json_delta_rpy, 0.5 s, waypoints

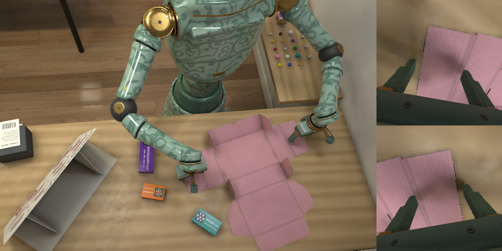R 510 -247 25, -2 10 -100, 2 -100 -10, 79. L 500 243 27, -1 -10 -99, 3 -99 10, 79. Base. Camera 815 -451 1243, -38 20 -91, 33 94 7

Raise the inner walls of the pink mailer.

{"right": {"position": {"x": -1.0, "y": 3.5, "z": -14.1}, "rotation": {"roll": -0.7, "pitch": -0.1, "yaw": 1.1}}, "left": {"position": {"x": -1.4, "y": -3.6, "z": -14.6}, "rotation": {"roll": 0.6, "pitch": -0.1, "yaw": -1.0}}}
